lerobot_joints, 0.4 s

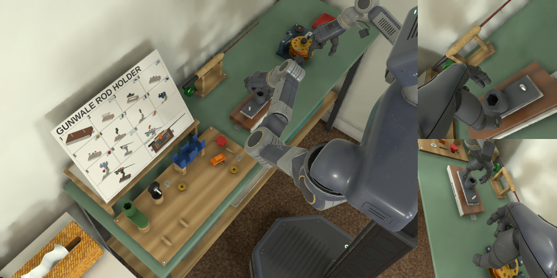R joints 93 57 -73 89 86 -83 -56, 403 -420 174, 0 0 -100, 71 70 0, 42, tips 15 8 125, 15 86 126, 6 43 75, -10 40 66, -21 39 60. L joints -29 53 -54 51 5 -74 73, 507 -194 79, 1 -2 -100, -100 2 -1, 65, tips 15 -7 124, 24 -86 126, 6 -86 125, -10 -40 66, -22 -40 59. Torso joints 660. Base. Camera 22 683 1252, 35 -42 -83, -77 -64 0
{"right_j1.pos": 93.2, "right_j2.pos": 56.7, "right_j3.pos": -72.8, "right_j4.pos": 89.1, "right_j5.pos": 86.3, "right_j6.pos": -83.3, "right_j7.pos": -56.5, "right_grip.pos": 44, "right_thumb_x.pos": 15.2, "right_thumb_y.pos": 7.6, "right_thumb_z.pos": 124.6, "right_index_x.pos": 15.1, "right_index_y.pos": 86.2, "right_index_z.pos": 125.6, "right_middle_x.pos": 5.8, "right_middle_y.pos": 43.3, "right_middle_z.pos": 74.7, "right_ring_x.pos": -9.9, "right_ring_y.pos": 40.0, "right_ring_z.pos": 66.0, "right_little_x.pos": -21.4, "right_little_y.pos": 38.8, "right_little_z.pos": 59.7, "left_j1.pos": -29.1, "left_j2.pos": 52.6, "left_j3.pos": -54.3, "left_j4.pos": 50.7, "left_j5.pos": 4.9, "left_j6.pos": -74.3, "left_j7.pos": 72.9, "left_grip.pos": 67, "left_thumb_x.pos": 14.8, "left_thumb_y.pos": -6.8, "left_thumb_z.pos": 124.5, "left_index_x.pos": 23.8, "left_index_y.pos": -86.1, "left_index_z.pos": 125.6, "left_middle_x.pos": 6.5, "left_middle_y.pos": -86.5, "left_middle_z.pos": 125.4, "left_ring_x.pos": -9.8, "left_ring_y.pos": -40.1, "left_ring_z.pos": 66.0, "left_little_x.pos": -21.8, "left_little_y.pos": -39.5, "left_little_z.pos": 59.1, "t1.pos": 659.7, "forward.pos": 0.0, "left.pos": 0.0, "turn_left.pos": 0.0}

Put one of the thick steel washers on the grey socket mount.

{"right_j1.pos": 93.2, "right_j2.pos": 56.7, "right_j3.pos": -72.8, "right_j4.pos": 89.1, "right_j5.pos": 86.3, "right_j6.pos": -83.3, "right_j7.pos": -56.5, "right_grip.pos": 44, "right_thumb_x.pos": 15.2, "right_thumb_y.pos": 7.7, "right_thumb_z.pos": 124.6, "right_index_x.pos": 15.1, "right_index_y.pos": 86.4, "right_index_z.pos": 125.6, "right_middle_x.pos": 5.8, "right_middle_y.pos": 43.3, "right_middle_z.pos": 74.8, "right_ring_x.pos": -9.8, "right_ring_y.pos": 40.1, "right_ring_z.pos": 66.3, "right_little_x.pos": -21.1, "right_little_y.pos": 38.8, "right_little_z.pos": 59.5, "left_j1.pos": -28.9, "left_j2.pos": 52.6, "left_j3.pos": -54.2, "left_j4.pos": 51.2, "left_j5.pos": 5.0, "left_j6.pos": -74.8, "left_j7.pos": 72.6, "left_grip.pos": 67, "left_thumb_x.pos": 14.8, "left_thumb_y.pos": -0.8, "left_thumb_z.pos": 125.5, "left_index_x.pos": 20.8, "left_index_y.pos": -94.1, "left_index_z.pos": 126.6, "left_middle_x.pos": 5.5, "left_middle_y.pos": -66.5, "left_middle_z.pos": 117.4, "left_ring_x.pos": -9.8, "left_ring_y.pos": -39.8, "left_ring_z.pos": 65.9, "left_little_x.pos": -21.7, "left_little_y.pos": -39.6, "left_little_z.pos": 59.3, "t1.pos": 659.7, "forward.pos": -0.1, "left.pos": 0.0, "turn_left.pos": 0.0}
